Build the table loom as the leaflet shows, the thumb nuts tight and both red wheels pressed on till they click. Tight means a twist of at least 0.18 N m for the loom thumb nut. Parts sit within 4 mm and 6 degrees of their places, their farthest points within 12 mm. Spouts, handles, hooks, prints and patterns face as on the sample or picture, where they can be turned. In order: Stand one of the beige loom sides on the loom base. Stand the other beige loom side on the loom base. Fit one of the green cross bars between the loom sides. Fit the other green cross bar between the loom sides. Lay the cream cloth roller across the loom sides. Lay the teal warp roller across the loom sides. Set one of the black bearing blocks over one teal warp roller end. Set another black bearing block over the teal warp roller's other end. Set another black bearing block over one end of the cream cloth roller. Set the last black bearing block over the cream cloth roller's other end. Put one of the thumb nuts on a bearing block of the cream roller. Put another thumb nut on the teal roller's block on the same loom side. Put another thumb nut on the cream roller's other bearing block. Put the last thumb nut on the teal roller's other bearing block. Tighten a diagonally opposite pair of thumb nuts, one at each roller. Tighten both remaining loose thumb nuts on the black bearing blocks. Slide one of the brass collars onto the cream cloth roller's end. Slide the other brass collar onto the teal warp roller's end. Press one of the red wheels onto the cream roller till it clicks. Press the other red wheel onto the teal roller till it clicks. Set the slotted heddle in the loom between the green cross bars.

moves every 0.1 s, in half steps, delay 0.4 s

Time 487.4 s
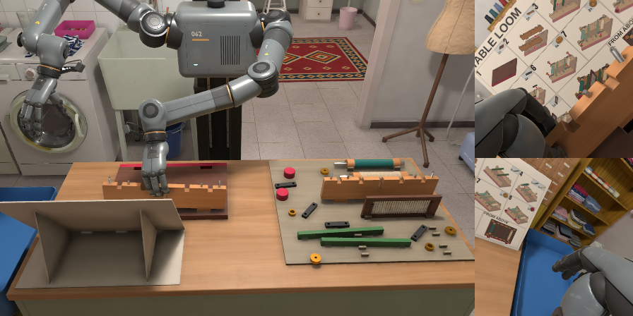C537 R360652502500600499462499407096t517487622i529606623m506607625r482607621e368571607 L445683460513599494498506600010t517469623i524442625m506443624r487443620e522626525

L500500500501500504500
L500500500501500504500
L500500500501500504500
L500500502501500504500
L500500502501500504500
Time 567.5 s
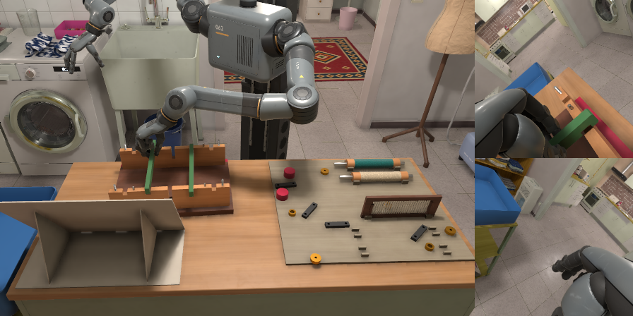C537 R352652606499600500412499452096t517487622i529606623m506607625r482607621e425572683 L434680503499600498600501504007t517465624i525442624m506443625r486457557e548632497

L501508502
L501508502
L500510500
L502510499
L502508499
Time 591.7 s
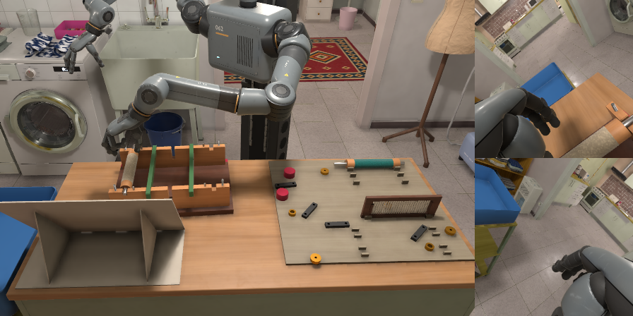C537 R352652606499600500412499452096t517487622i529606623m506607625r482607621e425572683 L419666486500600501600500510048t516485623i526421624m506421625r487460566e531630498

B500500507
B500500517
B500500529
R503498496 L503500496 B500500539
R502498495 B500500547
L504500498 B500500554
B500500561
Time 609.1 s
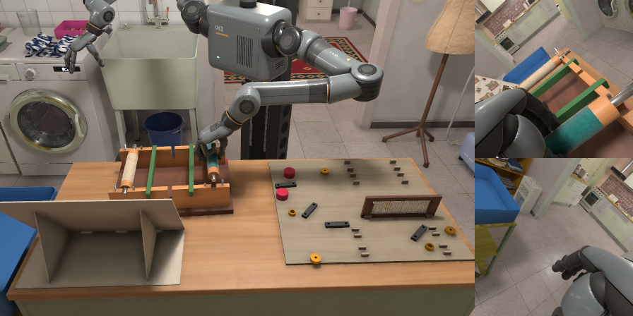C537 R352652607499600500412499452096t517487622i529606623m506607625r482607621e426572683 L483676493500600500599500510027t517476623i525432625m506432625r486458556e595620510

L500506500
L502504500
L502506500
L500508500
L500508500
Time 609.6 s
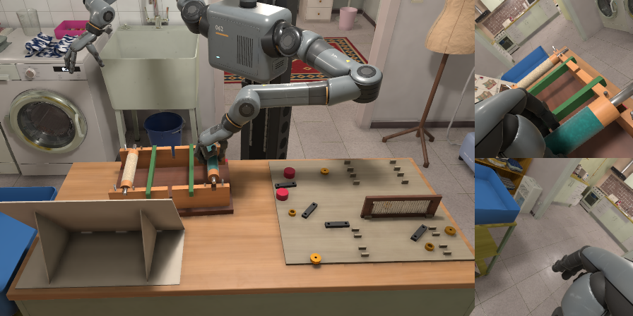C537 R352652607499600500412499452096t517487622i529606623m506607625r482607621e426572683 L483679494501600501599499510027t517476623i525432625m506432625r486458556e594621510

L500508500
L500510500
L500510502
L500510502
L500510500
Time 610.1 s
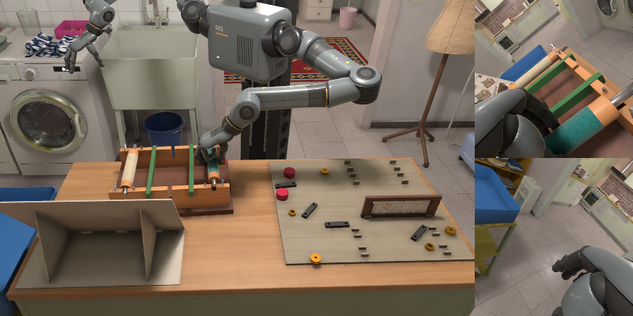C537 R352652607499600500412499452096t517487622i529606623m506607625r482607621e426572683 L483681494501600501599499510027t517476623i525432625m506432625r486458556e594622510

L500510500
L500508500
L500504500
hold
hold
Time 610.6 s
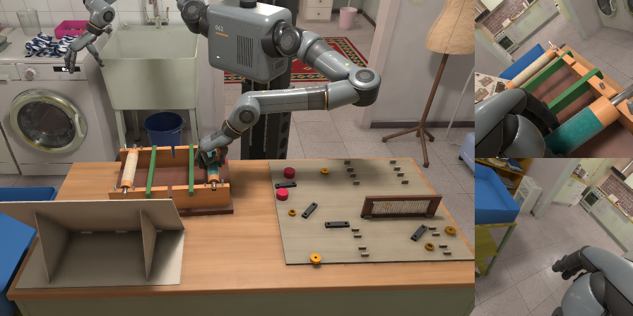C537 R352652607499600500412499452096t517487622i529606623m506607625r482607621e426572683 L483684494501600501599499510027t517475623i525432625m506432625r486458556e594624511

L500502500t501490498i500506499m500505499
Lt500501500i500501500m500501500
Li500499500m500499500
Lt500501500i500498500m500498500
Lt500501500i500497500m500498500
Lt500502500i500497500m500497500
Lt500509500i501492500m500492500r500501504
Lt500507500i501492500m500492500r500502506
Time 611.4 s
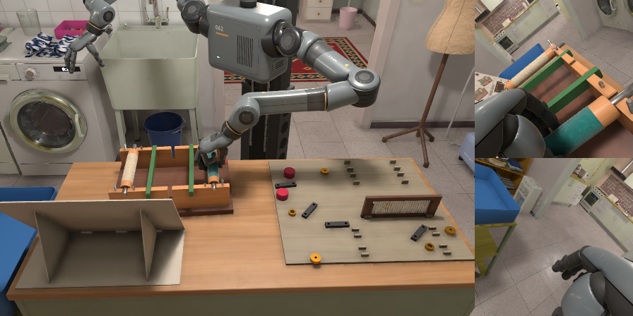C537 R352652607499600500412499452096t517487622i529606623m506607625r482607621e426572683 L483685494500600501599499510030t516478623i526431625m506431625r486458556e594625511

Lr500503507
Lr500501506
Lr500500505
hold
hold
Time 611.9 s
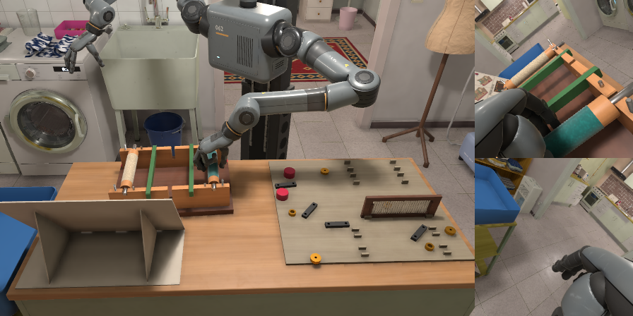C537 R352652607499600500412499452096t517487622i529606623m506607625r482607621e426572683 L483685494501600501599499510044t516484623i526423625m506423625r487459559e594625511

L500498500
L500496500
L500494500
L502484500
L502468500
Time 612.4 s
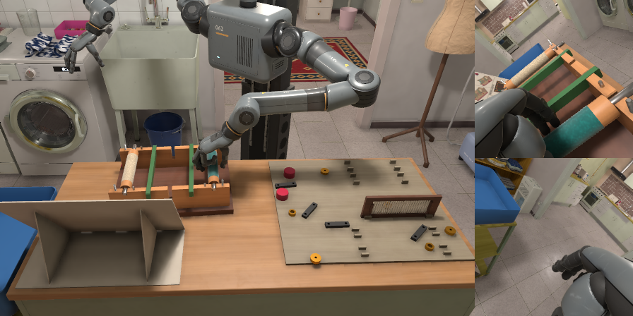C537 R352652607499600500412499452096t517487622i529606623m506607625r482607621e426572683 L483685494501600501599499510048t516486623i526421625m506421625r487460566e594625511

L500462500
L499470502
L500482500
hold
L500500500
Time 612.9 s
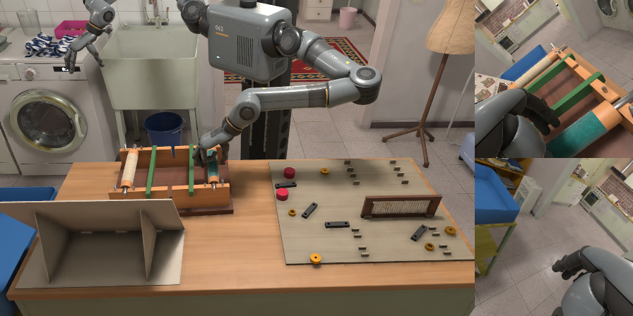C537 R352652607499600500412499452096t517487622i529606623m506607625r482607621e426572683 L483680494500600501599499510048t516486623i526421625m506421625r487460567e594622510

hold
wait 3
L498500500
hold
hold
hold
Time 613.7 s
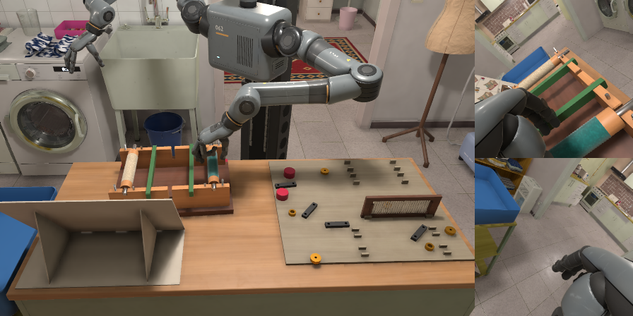C537 R352652607499600500412499452096t517487622i529606623m506607625r482607621e426572683 L483677494501600501599499510048t516486623i526421625m506421625r487460567e595620510

Lt500501500i500499500m500501499
Lt501507501i501492501m500510495
Lt500516501i501483501m500526480
Lt500523499i502479499m500532462
Lt500521498i502482498m500523458
Lm500510471
Lm500501488
